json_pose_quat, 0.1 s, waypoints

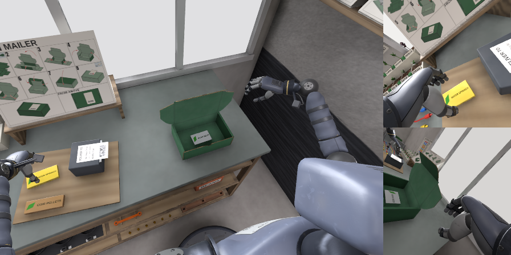R 637 -265 178, 31 39 -87, 54 68 50, 41, tips 15 19 125, 21 74 126, 4 75 126, -13 76 122, -27 77 109. L 531 643 81, 0 0 -100, -98 -22 0, 71, tips 14 -4 124, 21 -90 125, 4 -90 125, -13 -91 122, -27 -91 108. Base. Camera 93 216 810, 55 -21 -81, -27 -96 7
{"right": {"position": [0.637, -0.265, 0.178], "rotation": [0.086, 0.317, 0.913, 0.244], "gripper": 0.041, "thumb": [0.015, 0.019, 0.125], "index": [0.021, 0.074, 0.126], "middle": [0.004, 0.075, 0.126], "ring": [-0.013, 0.076, 0.122], "little": [-0.027, 0.077, 0.109]}, "left": {"position": [0.531, 0.643, 0.081], "rotation": [0.001, 0.782, -0.624, 0.000], "gripper": 0.071, "thumb": [0.014, -0.004, 0.124], "index": [0.021, -0.090, 0.125], "middle": [0.004, -0.090, 0.125], "ring": [-0.013, -0.091, 0.122], "little": [-0.027, -0.091, 0.108]}, "base": [0.000, 0.000, 0.000]}

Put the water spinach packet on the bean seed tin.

{"right": {"position": [0.637, -0.265, 0.179], "rotation": [0.085, 0.319, 0.913, 0.242], "gripper": 0.040, "ring": [-0.013, 0.075, 0.122], "little": [-0.028, 0.077, 0.109]}, "left": {"position": [0.536, 0.641, 0.037], "rotation": [-0.001, 0.777, -0.630, -0.001], "thumb": [0.015, -0.003, 0.124], "index": [0.021, -0.089, 0.125]}, "base": [0.000, 0.000, 0.001]}
